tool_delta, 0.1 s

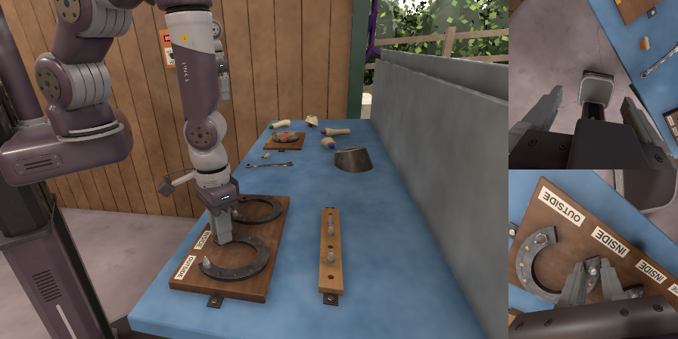R -97 347 468, -1 100 0, -53 -1 85, 26. L -146 152 1068, 0 100 0, 52 0 -85, 94. Base. Camera 390, -3 40 91, 100 8 0

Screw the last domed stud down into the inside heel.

R500499499500500464500 L500500500500500500500 B500500500
